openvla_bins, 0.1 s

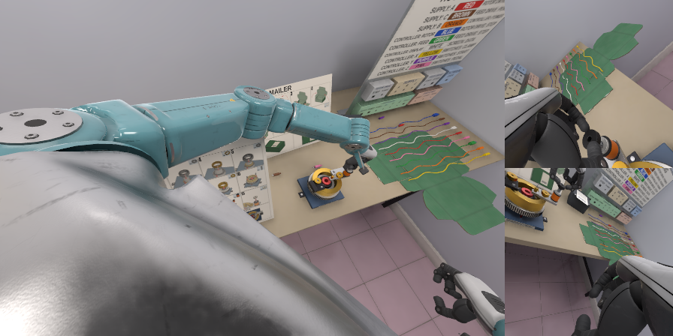R 449 301 415, 0 53 85, 46 -75 47, 16, tips 16 25 107, 17 69 107, 6 43 74. L 369 -4 620, -1 52 86, -94 29 -18, 9, tips 19 -30 106, 17 -65 108, 7 -44 70. Base. Head 39 58. Camera 674, 0 -53 -85

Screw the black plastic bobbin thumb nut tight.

128 128 128 128 128 128 42 128 128 128 128 128 128 128 128 128 128 128 128 129 128 126 0 128 130 129 128 125 129 128 128 129 128 128 128 128 128
